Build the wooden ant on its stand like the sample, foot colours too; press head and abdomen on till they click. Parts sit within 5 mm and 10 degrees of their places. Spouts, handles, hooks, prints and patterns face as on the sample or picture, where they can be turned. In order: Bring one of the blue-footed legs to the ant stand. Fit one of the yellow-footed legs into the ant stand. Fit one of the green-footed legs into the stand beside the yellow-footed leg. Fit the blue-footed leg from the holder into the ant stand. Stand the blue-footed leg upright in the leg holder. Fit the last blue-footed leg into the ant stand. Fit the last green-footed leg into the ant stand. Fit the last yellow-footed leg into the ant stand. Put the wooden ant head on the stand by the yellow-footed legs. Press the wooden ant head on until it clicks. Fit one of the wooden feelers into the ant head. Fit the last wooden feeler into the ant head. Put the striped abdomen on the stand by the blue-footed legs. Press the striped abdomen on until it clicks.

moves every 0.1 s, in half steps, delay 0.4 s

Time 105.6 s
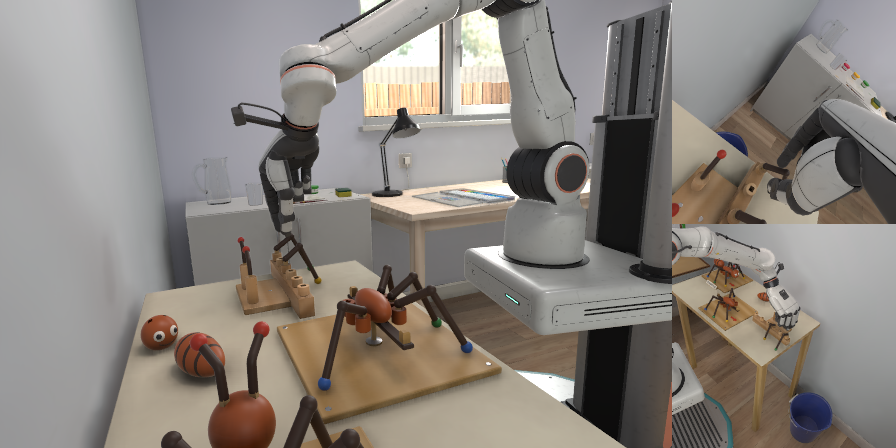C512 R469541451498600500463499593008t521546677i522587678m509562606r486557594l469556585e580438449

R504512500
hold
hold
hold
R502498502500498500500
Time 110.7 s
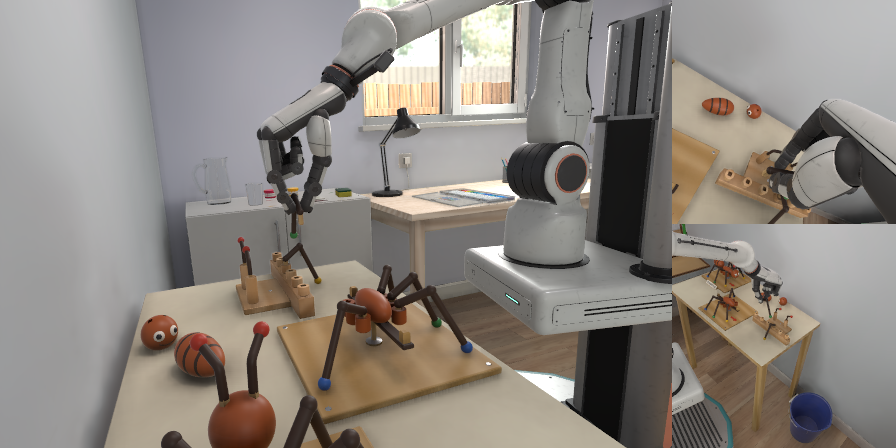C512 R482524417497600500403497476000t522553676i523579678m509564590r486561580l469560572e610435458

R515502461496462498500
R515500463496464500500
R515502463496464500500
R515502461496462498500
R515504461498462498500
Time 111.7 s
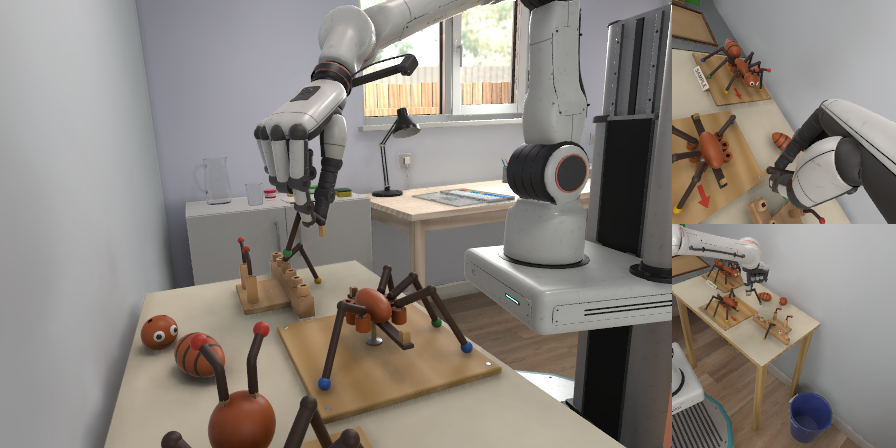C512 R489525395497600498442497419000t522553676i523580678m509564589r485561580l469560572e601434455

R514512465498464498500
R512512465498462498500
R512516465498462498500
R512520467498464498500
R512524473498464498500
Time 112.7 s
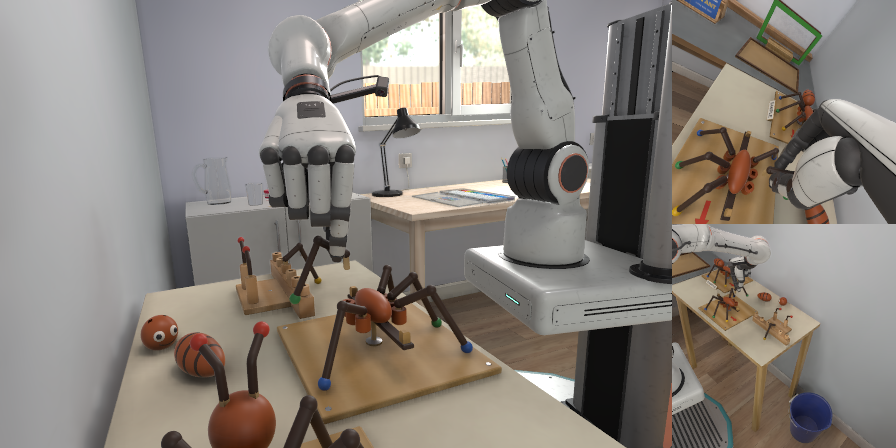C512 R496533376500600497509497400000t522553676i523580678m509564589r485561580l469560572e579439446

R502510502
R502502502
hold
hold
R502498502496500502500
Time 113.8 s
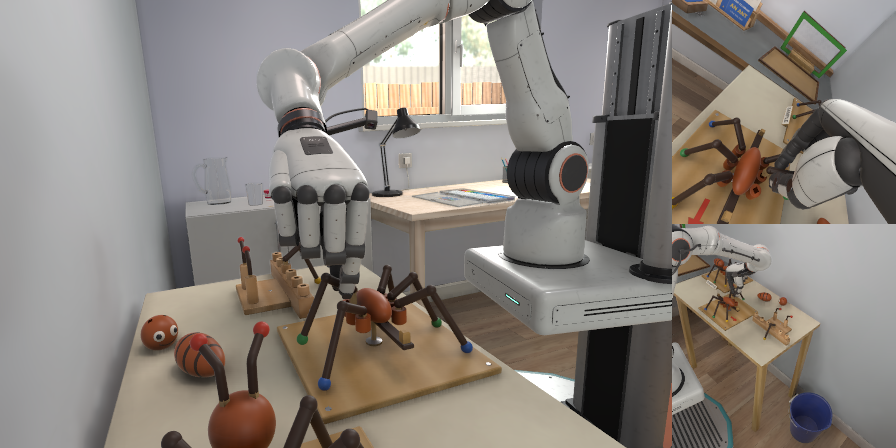C512 R497543372499600495524495403000t522553676i523580678m509564589r485561580l469560572e573441443

hold
R502500502
Rt503516495
hold
hold
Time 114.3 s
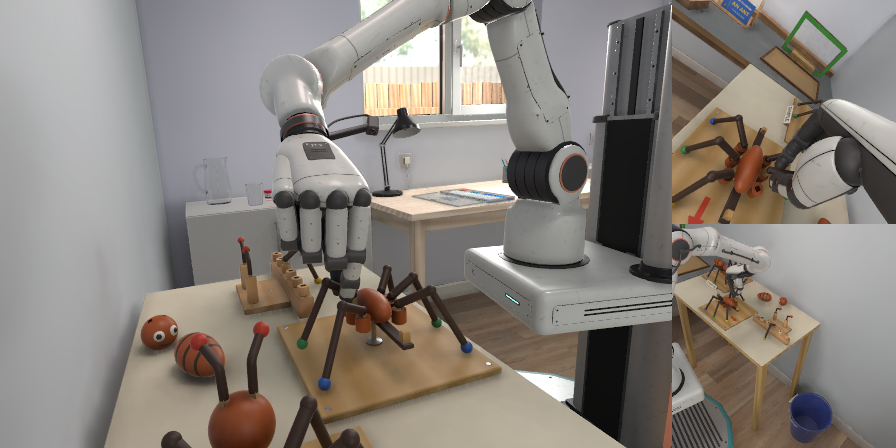C512 R497545372499600494525495403000t522553676i523580678m509564589r485561580l469560572e573441443

R502502502t504520493i503479492
R502506502t504521492i503478491
R502508502500500498500
R502508502
hold
hold
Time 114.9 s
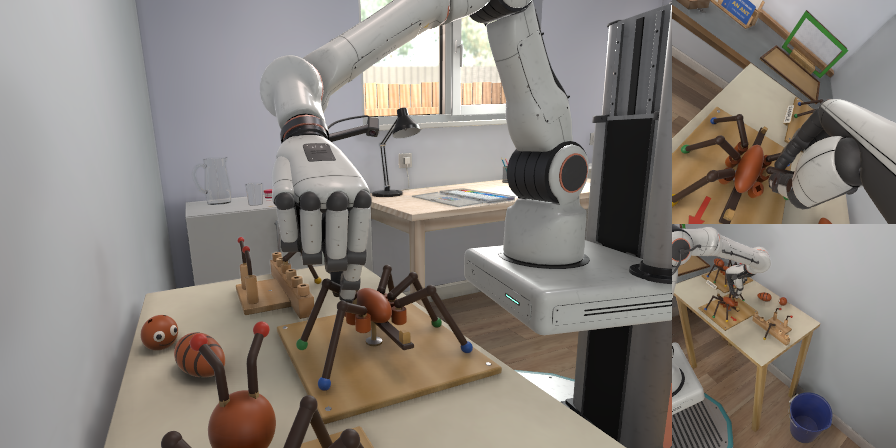C512 R497545372499600494525495403000t522553676i523579678m509564589r485561580l469560572e572441443

hold
R502502502
R502504502498498500500
R502506502
R502506502500498500500
hold
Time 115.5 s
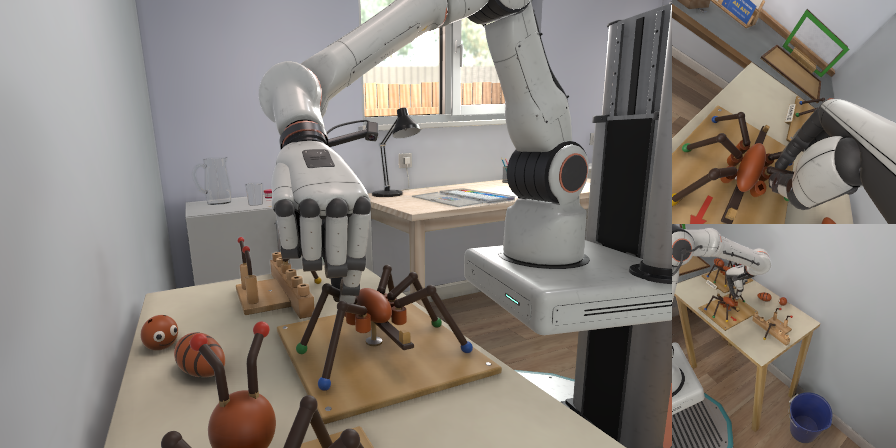C512 R497547372500600494525495403000t522553676i523579678m509564589r485561580l469560572e571442442

hold
Rt503516495i503484494
Rt501505498i501494498
Rt500499500i500501500
Rt500499500i500501500
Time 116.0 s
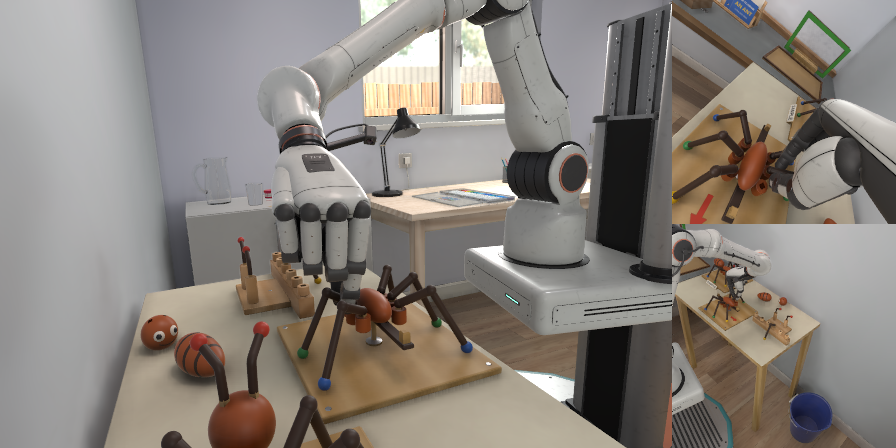C512 R497548372500600494526494404000t522553676i523579678m509564589r485561580l469560572e570442442

Rt501498500i500502500
Rt501498500i500502500
Rt500497500i499502500
Rt501497500
Rt501496500i499502499
hold
R500496504t501496501
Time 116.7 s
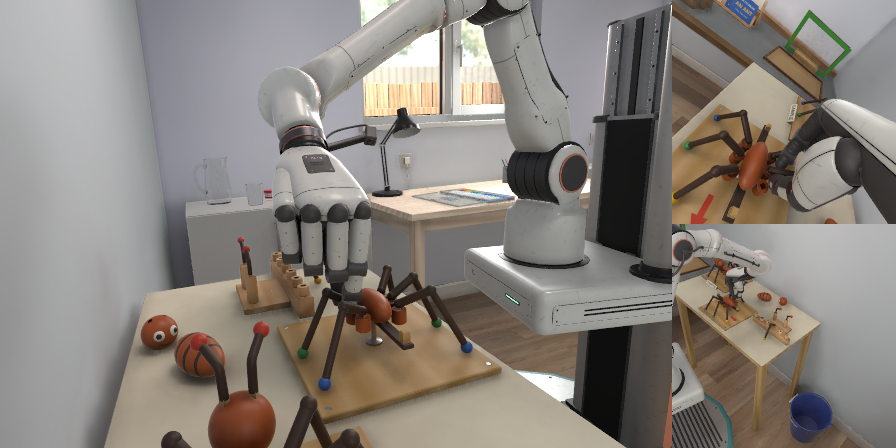C512 R498548372500600494526494404001t522551676i523582678m509564589r485561580l469560572e570442442

R500486504i500501501r501500500l499500500
R500472506t501494502i500503501m500500503r501499502l499499502
R499460514500508500500t500497501m500498509r501496505l501497507
R495456522500518500500t499499500m500499506r500497509l501498505
R492466526500526500500t499501500m500497507r499499506l502498507
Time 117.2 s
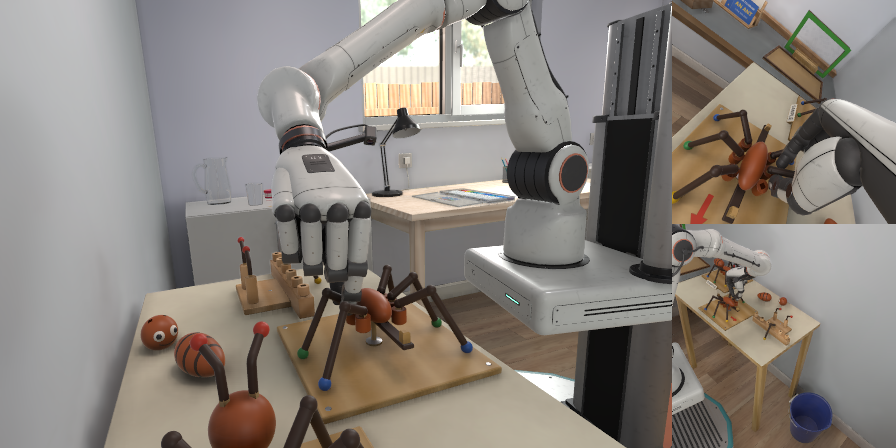C512 R497548372500600494526494404003t522550675i522584677m509564589r485561580l468560572e570442442

R492480526500532500500m500498506r499500503l501499506
R492490526502536500500i499500500r500500503l502498504
R492492526502538500500m499500503r500500503l501500502
R492492526500538502500m499501503r500500503l501500502
R494492526500536502500r500500503
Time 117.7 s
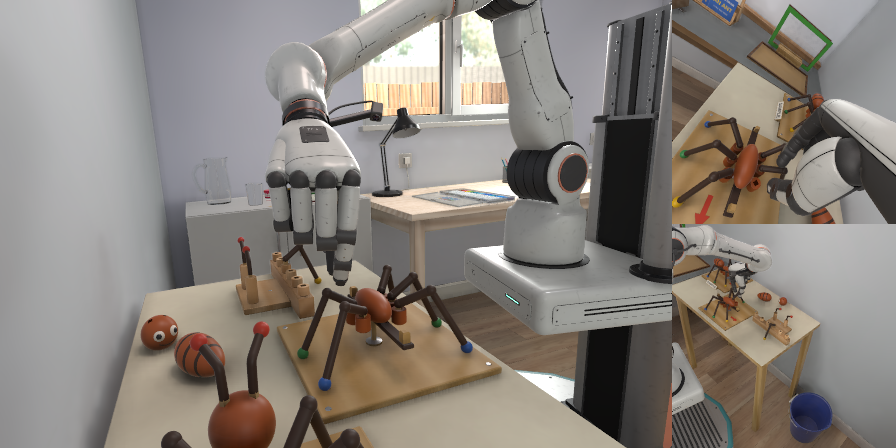C512 R496539377499600494511494401007t522546677i522587678m509561598r486557588l469556580e577439445

R494494526502536502500m500501502
R492496526502536502500m500501502r500500502
R492496526502536500500
R492496526502536500500
R492496526502536502500
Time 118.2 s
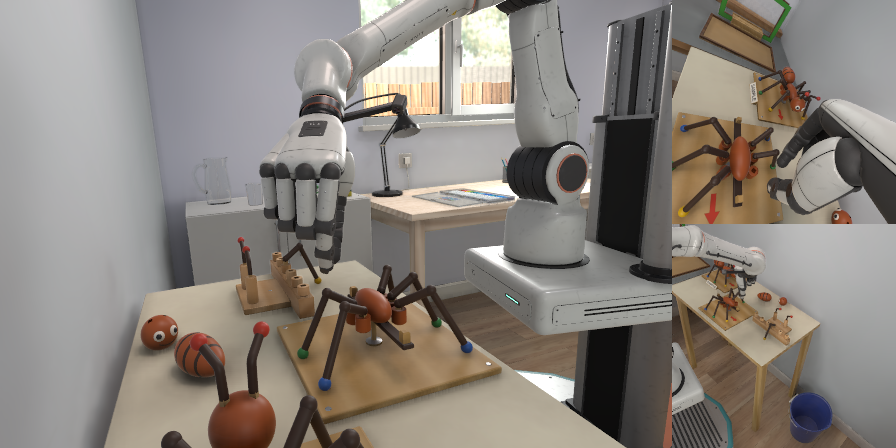C512 R494537383497600495476494403007t522546677i522587678m509561604r486557593l470555585e587436450

R492496526502536502500i501500500
R492496526502536500500
R492498526502536500500
R492498526502534502500i499500500
R492498526502534502500
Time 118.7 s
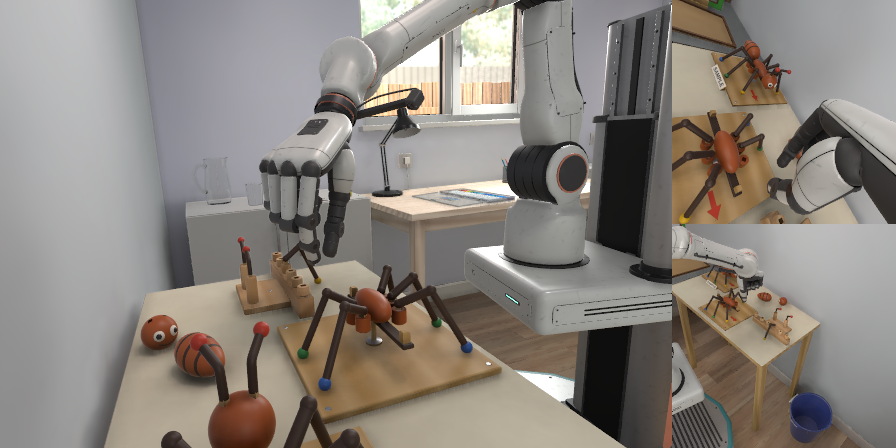C512 R491537390496600496444495417007t522546677i522587678m509562606r486557594l470555585e597435453

R492498526502536500500
R492498524502536500500
R492498524502536500500
R492498526502536500500
R490498525502536500500
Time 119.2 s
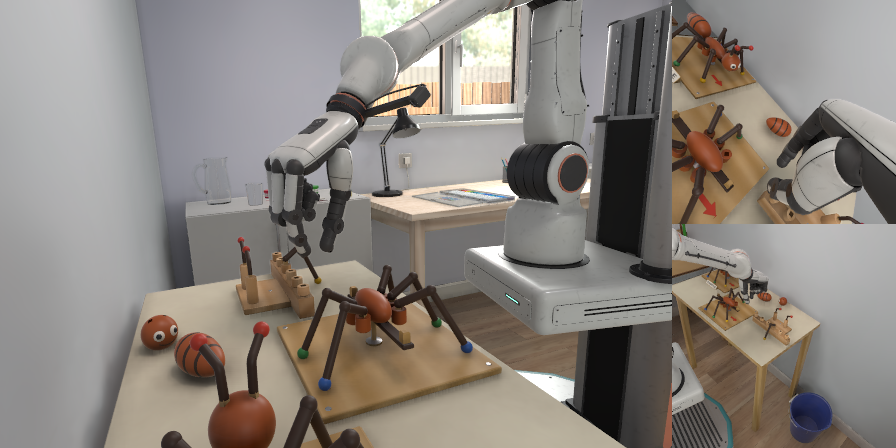C512 R488536397495600498420495441007t522546677i522587678m509562606r486557594l470555585e604434456

R490498525502536500500
R490500525504536498500
R492500526504536498500
R492500526502536500500
R490500525502536500500
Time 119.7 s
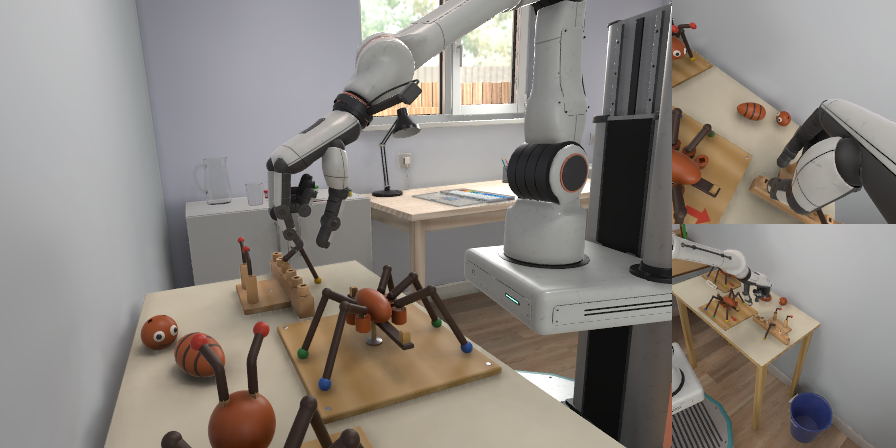C512 R486536403495600498404495472007t522546677i522587678m509562606r486557594l470555585e607434457

R490500527502536498500
R490500525504536498500
R490500525504536500500
R490500525502536500500
R490500527502538500500
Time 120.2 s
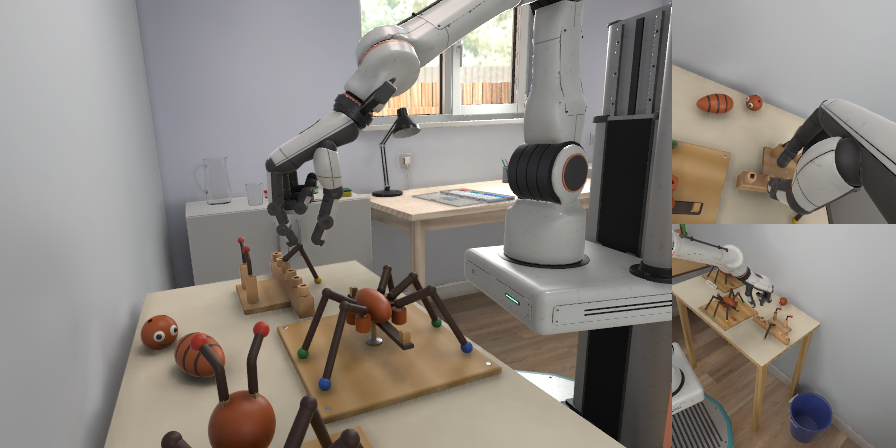C512 R483536410496600499400496506007t522546677i522587678m509562606r486557594l470555585e605434456

R490502527502538498500
R490502525502536498500
R492504526502536498500
R492504524502536498500
R492504526502536498500
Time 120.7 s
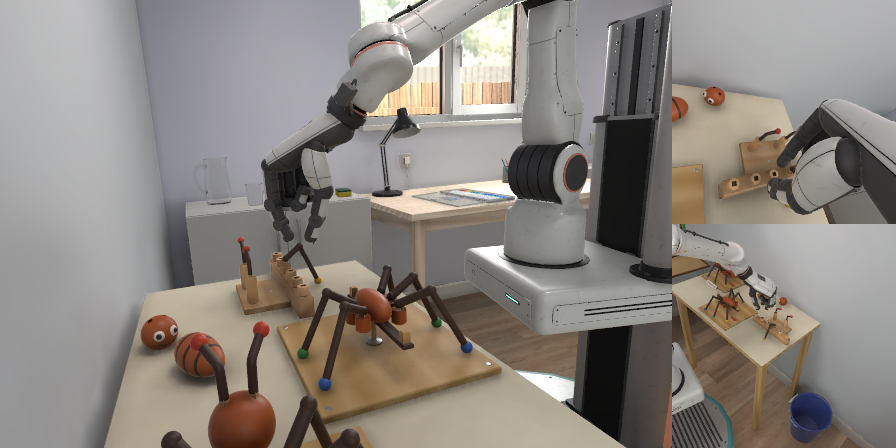C512 R480536417496600500408497540007t522546677i522587678m509562606r486557594l470555585e600434454

R492504526502536500500
R492504526500536500500
R490506523500536498500
R490506525500536498500
R492508526500536498500
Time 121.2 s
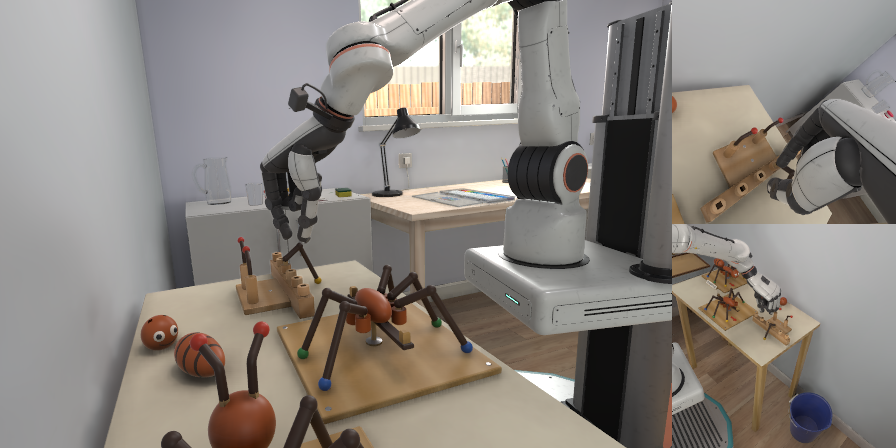C512 R478537424498600501427498568007t522546677i522587678m509562606r486557594l470555585e593435450

R492510526500536500500
R492514524500534500500
R492520524500530498500
R495530520500520498500
R497538512502508500500
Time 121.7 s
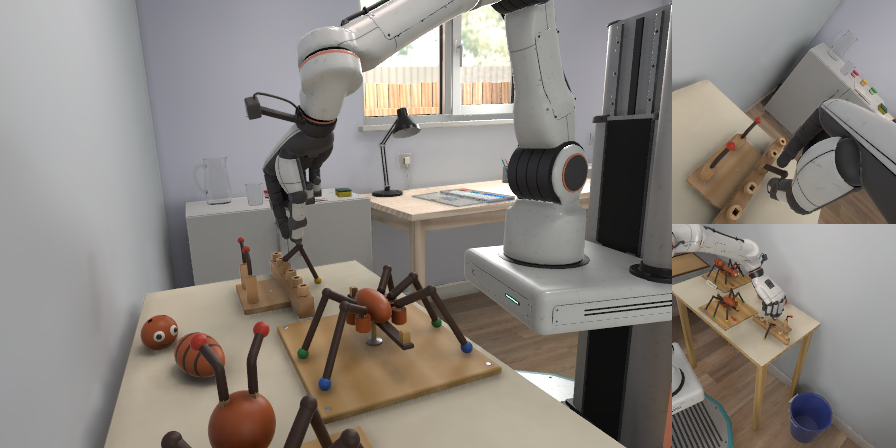C512 R476539430498600500455499589007t522546677i522587678m509562606r486557594l470555585e584437446

R502534506502502500500
R502524502
R502512502
hold
hold
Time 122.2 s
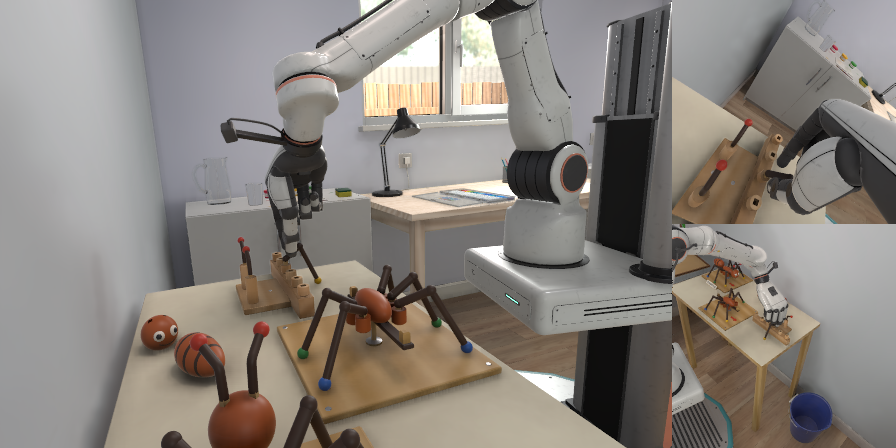C512 R474547435499600501473499596007t522546677i522587678m509562606r486557594l470555585e575440443

hold
Rt499503500i500497500
R500498500498498500500t500504499i501496499m500500499r500500499l500500499
Rt500502500i500497500r499500500
R502498502t500504500i500495500r499500500
Rr500500501
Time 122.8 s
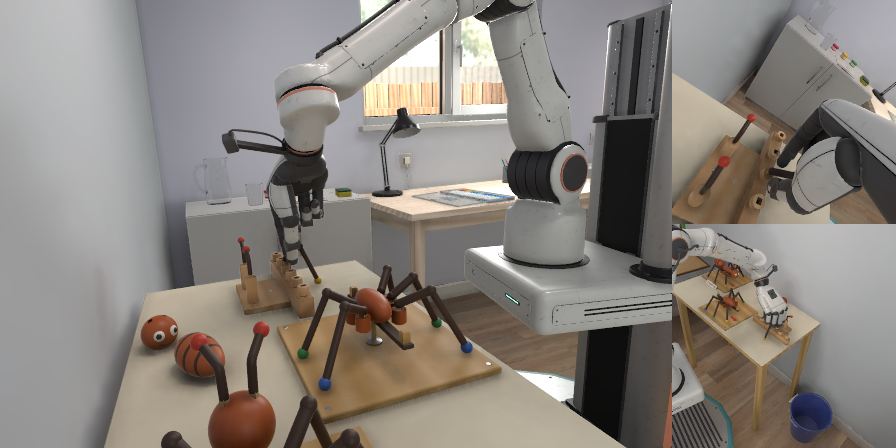C512 R474550435499600501473499596007t522546677i522587678m509562606r486557594l470555585e574441442

Rt500504500i501494500m500500501
Rt500501499i500498499
Rt501505498i501495498m500500498r500500497l500500498
Rm500499495r500500496l501500496
Rr500500496l501501496
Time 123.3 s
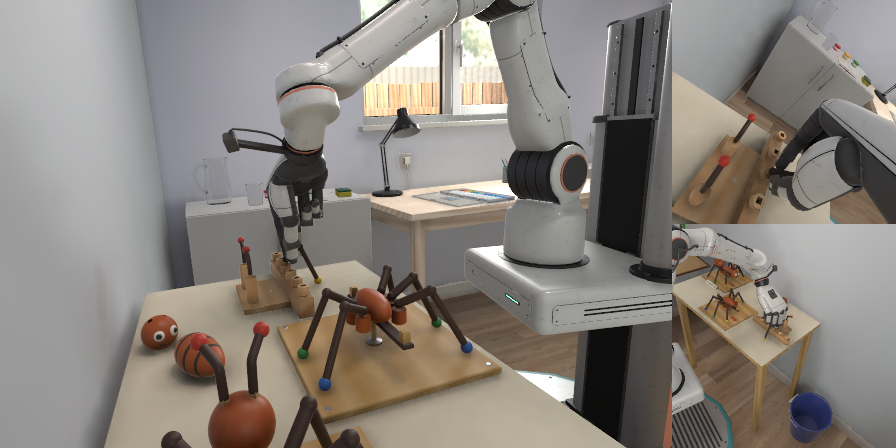C512 R474550435499600500472500596000t521551677i523581678m509562605r485557594l470555584e574441442

Rt500505499m500500495r500500496l501501496
Rm500500495r500500496l500501497
Rr500501496l500501497
Rm500501496
R502496500t501506498i501494498r500502498
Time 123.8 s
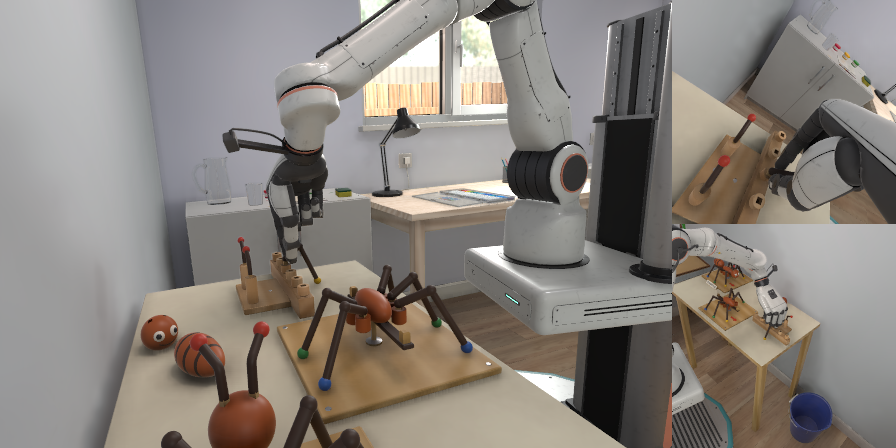C512 R474550435499600500472500596000t522552676i523580678m509561601r486557590l470556581e574441442

R502488500t501512496i502489496r500502498l500500499
R500478502t502517494i503483494m500500497r499501497l500501498
R502464500500496502500m500500496r499501497l500501497
R502454496500492500500m500501496r500501497
R505454492500480500500r500501497l500501498
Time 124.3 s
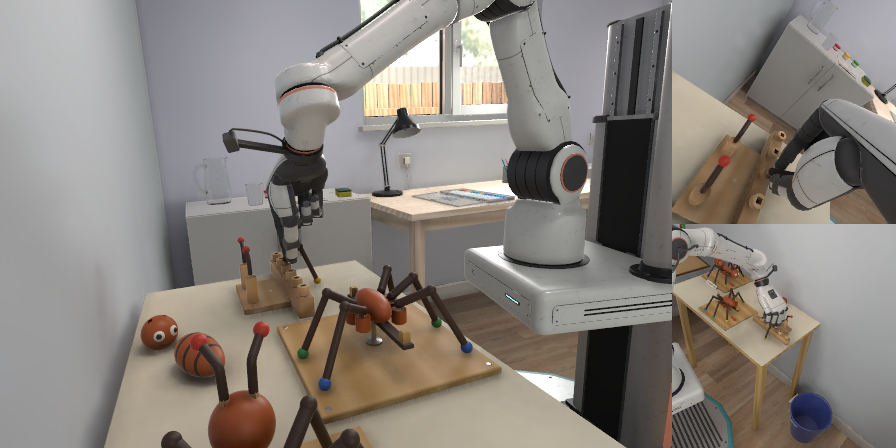C512 R474550435499600500472500596000t521552676i523580678m509563595r486558585l470557577e574441442

R507462488500470500500t502516495m500501498r500502498
R509468483500464500500
R509472479500462500500
R512476477500462500500
R514480475500464502500
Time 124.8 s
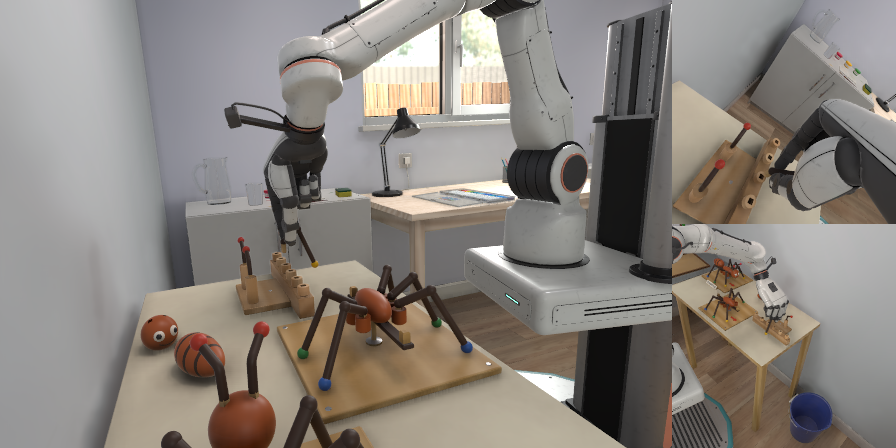C512 R474540434499600500465500594000t522553676i524579678m509564590r486560581l469559573e579439444

R514482473498464502500
R514484471498462500500
R514488471498462500500
R514490471500464500500
R514490469498464500500
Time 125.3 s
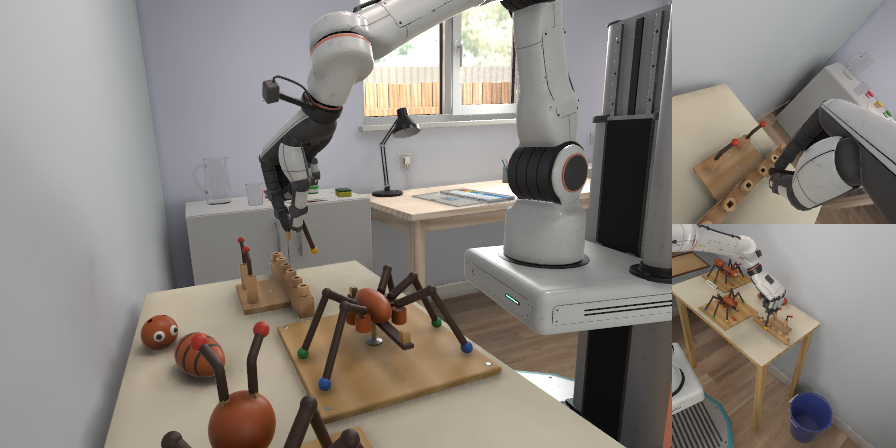C512 R477533428499600501435499576000t522553676i524579678m509564589r486561580l469559573e591436449

R516492469498462500500
R514492469498462500500
R514494469498464500500
R514496469498464500500
R516498469498462500500
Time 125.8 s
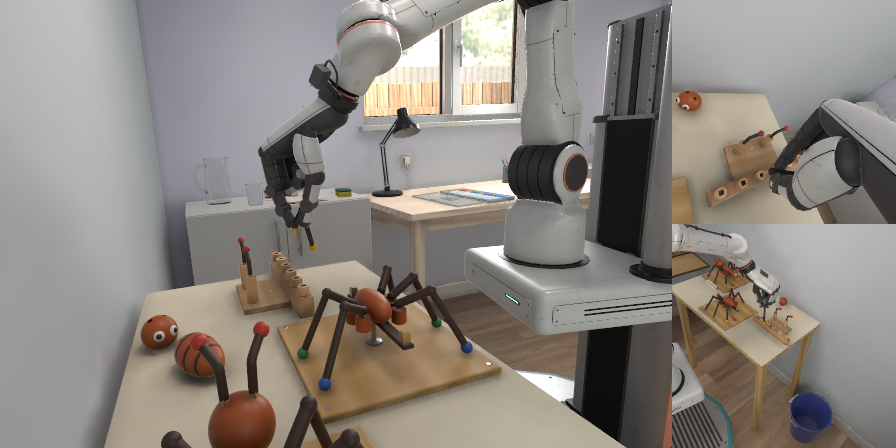C512 R480531419499600501412499548000t522553676i524579678m509564589r486561580l469559573e599435453

R514498469498462500500
R514498469498462500500
R514498469496464500500
R514498469496464500500
R514500469498462500500
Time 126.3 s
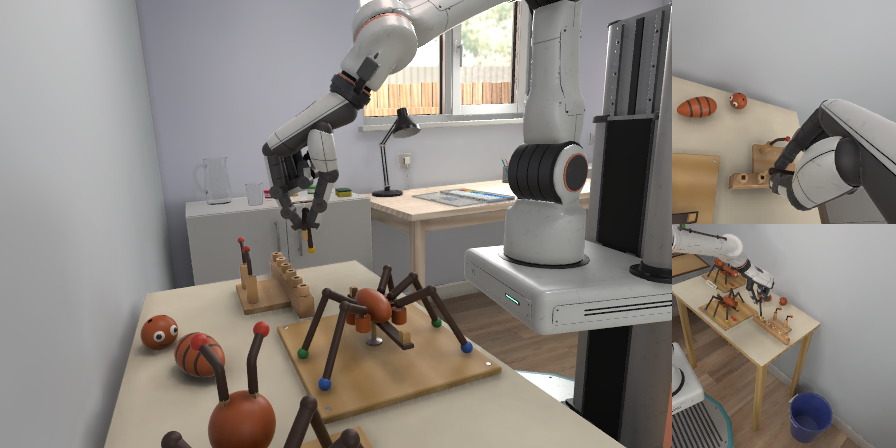C512 R484530410499600501401499514000t522553676i524579678m509564589r486561580l469559573e605434456

R514502469498462498500
R514502469498464498500
R514502469496464500500
R514502469496462500500
R514504469498464498500
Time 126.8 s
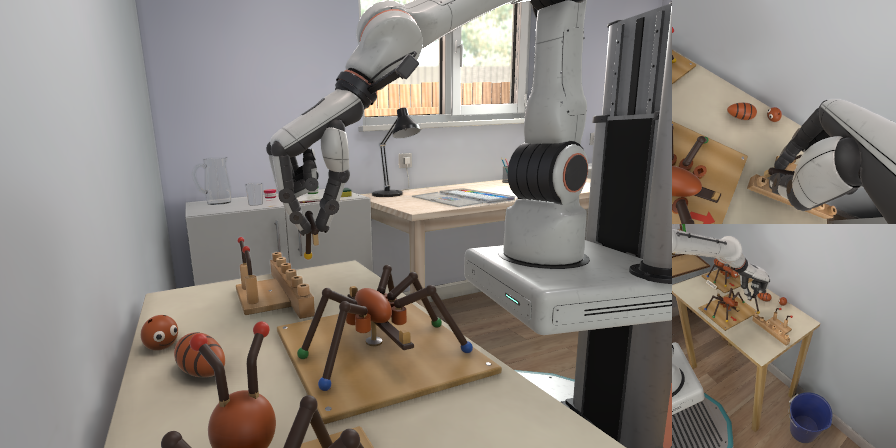C512 R488530401499600502402499479000t522553676i524579678m509564589r486561580l469559573e607434457

R514506469498464498500t503516495i502484494
R514508469498462498500
R512510469496462498500
R512512469496462498500
R512514473498464498500
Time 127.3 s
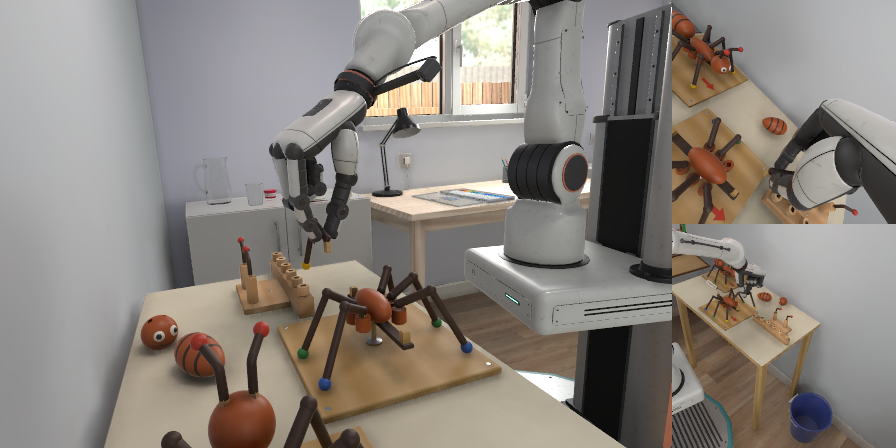C512 R492531392499600502416500446000t522553676i524579678m509564589r486561580l469559573e606434456

R514520475498466498500
R511528479498472498500
R509534485496480498500
R505534490
R502526498498498500500
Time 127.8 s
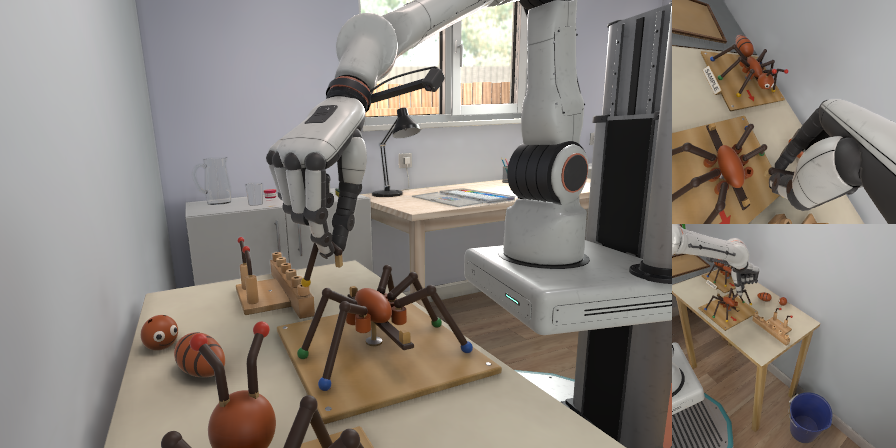C512 R495534384499600502440501420000t522553676i523579678m509564589r486561580l469559573e599435453

R502512502
R502502502
hold
hold
R502500502498498502500
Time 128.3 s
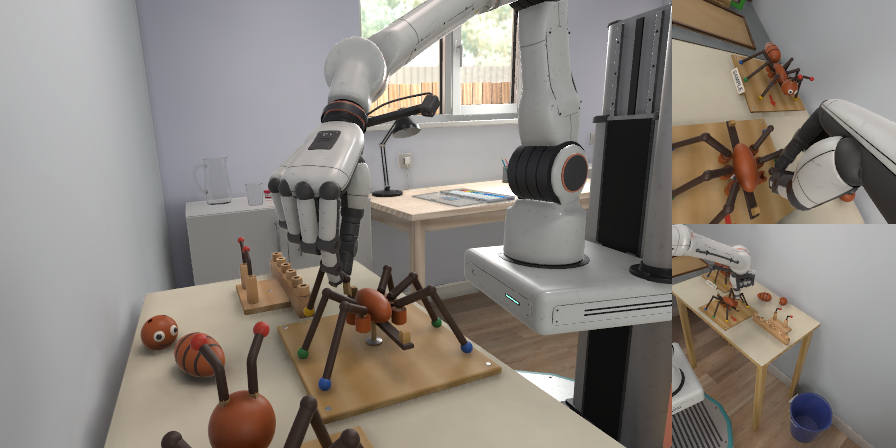C512 R497542380499600502454501411000t522553676i523579678m509564589r486561580l469559573e593435450

R504502504498498504500
R504502502498500504500
R502502500
R500504500
R500508502
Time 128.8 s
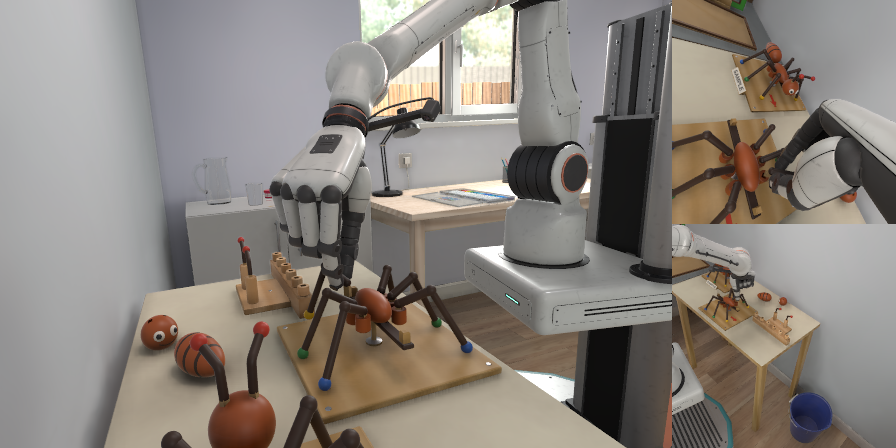C512 R497543380498600500454500411000t522553676i523579678m509564589r486561580l469559573e593435451

R502506502
R502504502
hold
hold
hold
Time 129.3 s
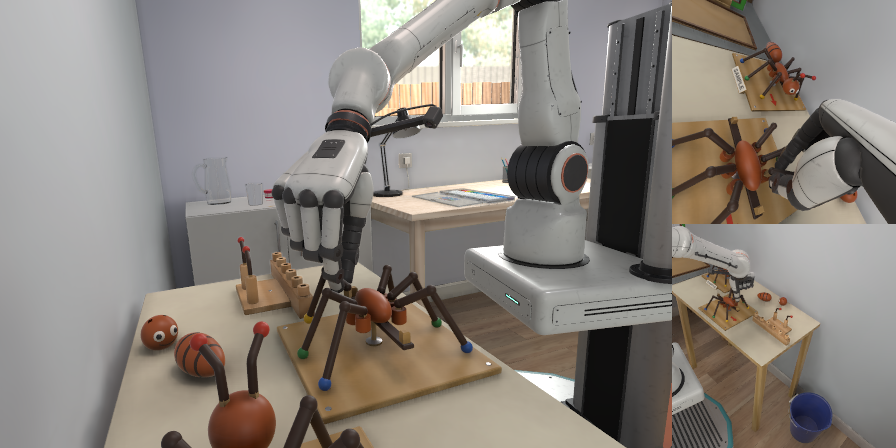C512 R497545380497600500454498411000t522553676i523579678m509564589r486561580l469559573e593435451

R502502502t503520493i503481492
R502506502t504521493i504480492
R502508502
R502508500i503480492
Ri502479492
hold
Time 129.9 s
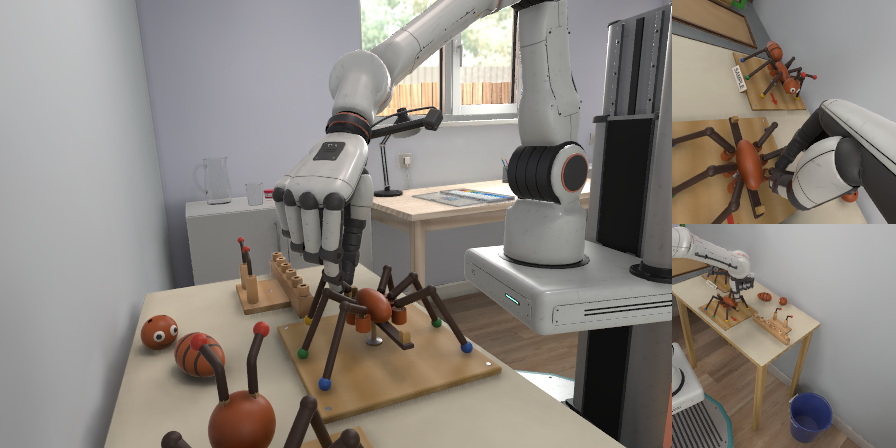C512 R497545380497600500454498411000t522553676i523579678m509564589r486561580l469559573e593435451

hold
R502502502
R502504502
R500506502
R500506502
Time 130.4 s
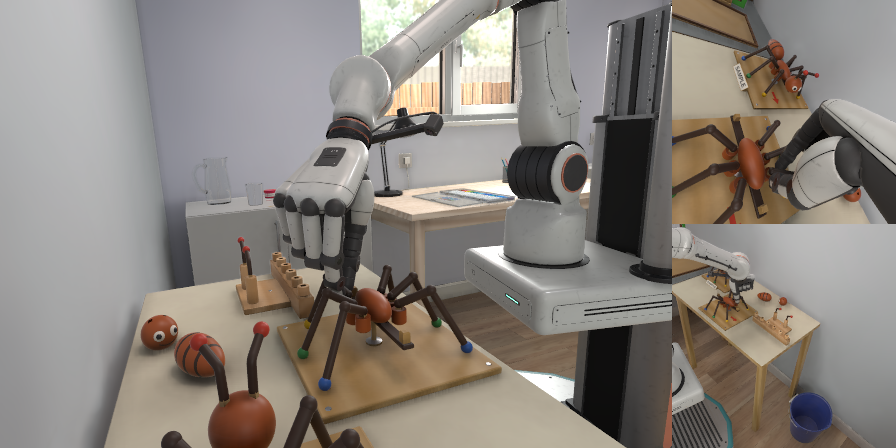C512 R497547380497600500454498411000t522553676i523579678m509564589r486561580l469559573e592435450

hold
hold
Rt502511497i502489497
Rt500499500i500499500
R502500502i500501500
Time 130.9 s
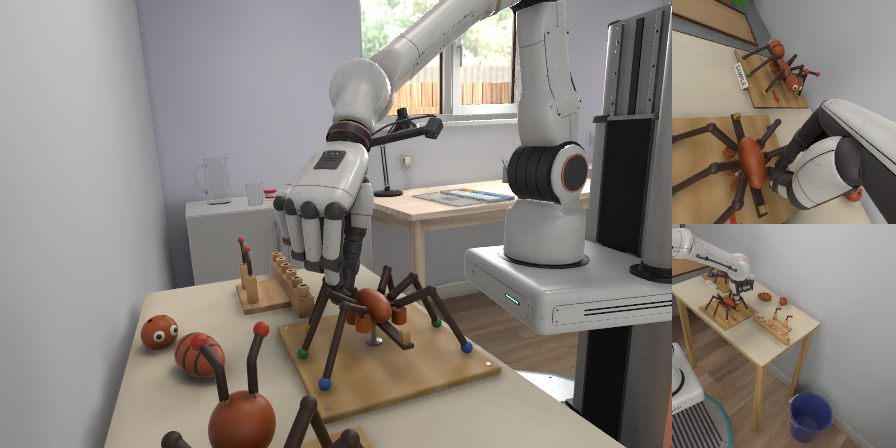C512 R497548380497600500454498411000t522553676i523579678m509564589r486561580l469559573e592435450

Rt500499500i500501500
Rt501499500i500502500
Rt500498500i499502500
Ri499502499
Ri499502499
Ri499503500
hold
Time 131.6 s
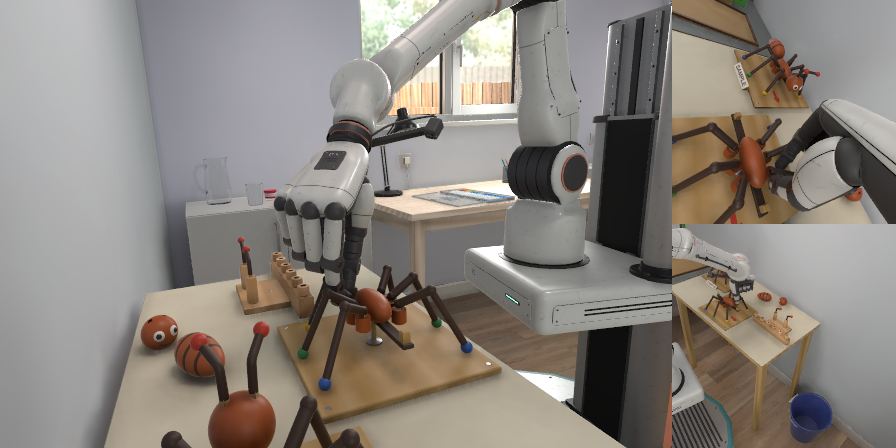C512 R497548380497600500454498411001t522551676i523581679m509564589r486561580l469559573e592435450

Ri499504501
R502500502
R502492502
R502480502
R494460502t500495500i499508500m500500503r500499502l500499502
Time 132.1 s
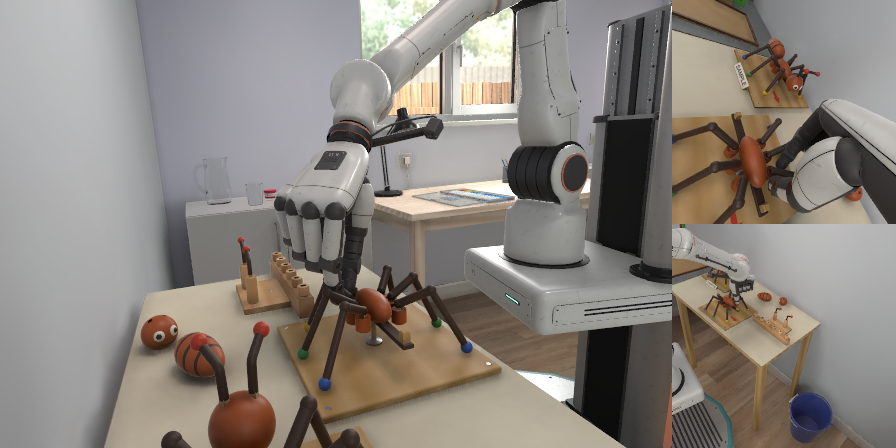C512 R497548380497600500454498411003t522549676i523582677m509564589r486561580l469559573e592435450

R480440501502500502500t500489500i499511500m500498509r500500505l501497507
R456436501505502508500t500484500i500515500m500499506r500498506l501498505
R428450499509506517500t500482500i500516500m500499509r500495506l502497505
R410468498513508521500t500487500i500512500m500501505r500496506l501498504
R402482499514508525500m500499507r500498505
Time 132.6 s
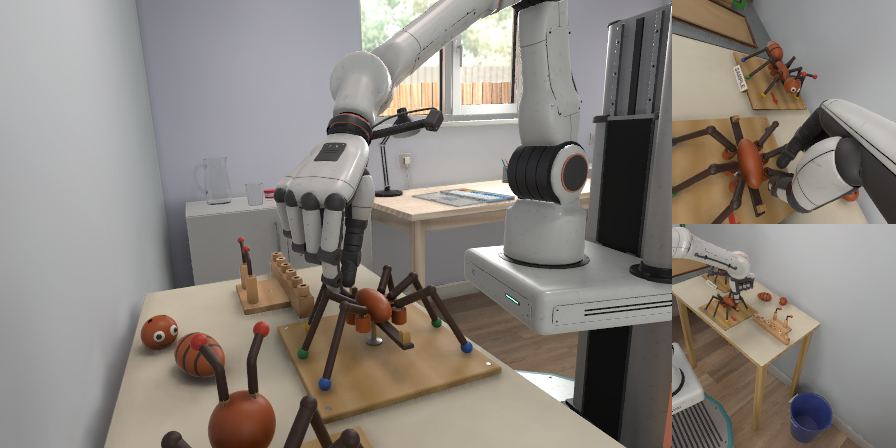C512 R497544380496600500454498411006t522548676i522586678m509564590r486561580l468559573e594435451

R398490501514510527500l501500503
R400498499514510527500r500501502
R400506497516508527500m500500501r500501502l500501502
R402516497516508527500r500501502
R412528500516508527500
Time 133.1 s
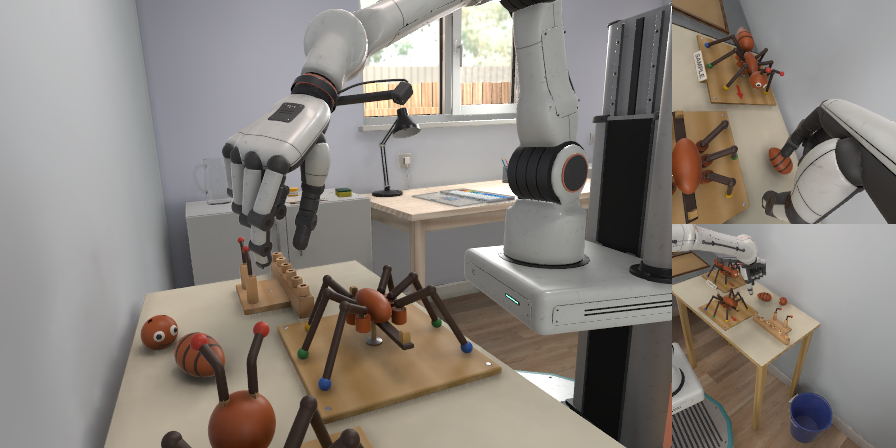C512 R476532380482598510450499414038t522526676i522607678m509563602r486556590l470555582e588436448

R432538501514506523500
R446546500513506521500
R458558499507504515500
R470572500503500508500
R484562503
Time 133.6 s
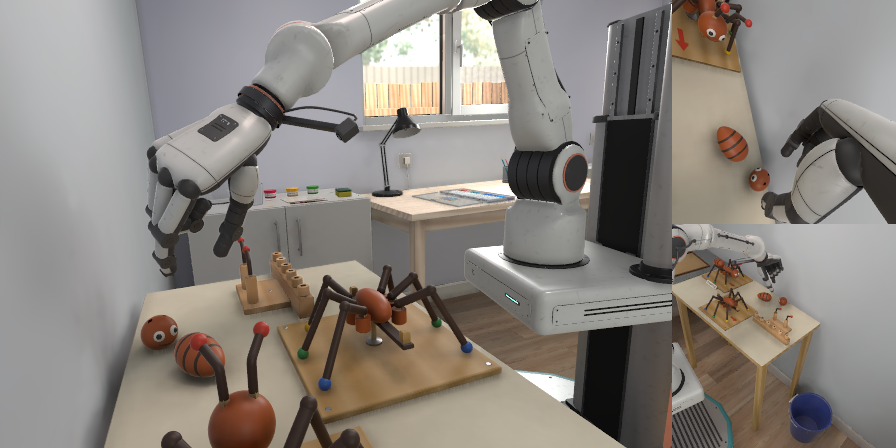C512 R448535381464589526442500419038t522525676i522608678m509562605r486557594l470555584e574442440

R498542504
R502518502
R502506502500500502500
hold
hold
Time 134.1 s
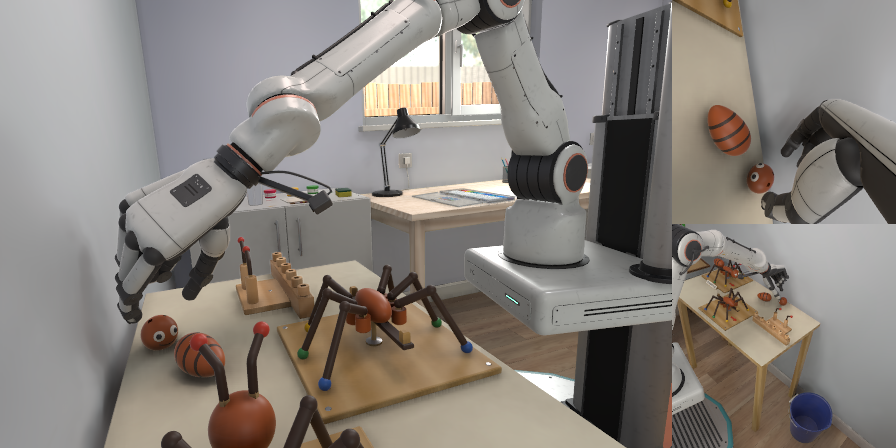C512 R437551381457584533439500421038t522525676i522608678m509562605r486557594l470555584e563448433

R498506506500498500500
R493516512500494500500
R489526515
R487528515500496500500t500503500i500497500
R487526513t500505500i500495500
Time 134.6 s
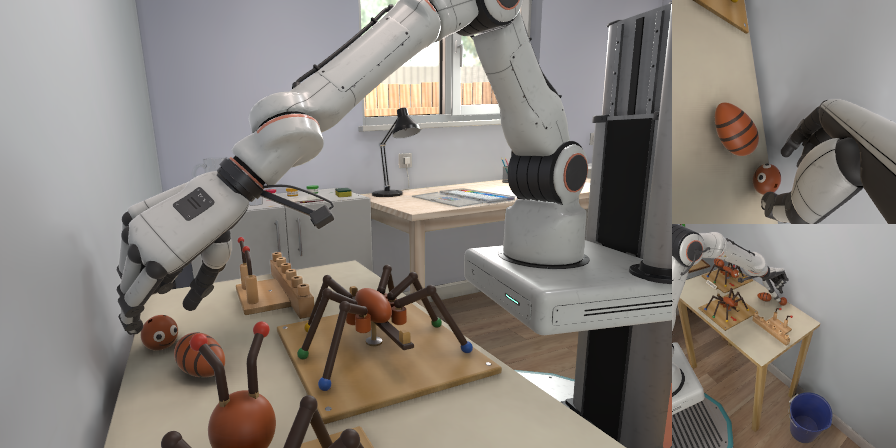C512 R437553381455583533439499420038t522525676i522608678m509562605r486557594l470555584e562449433

R489516509t500505500
R496506504t500504500i500495500
Rt500504500i500495500
R502498502t500504500i500495500
Rt500504500i500495500
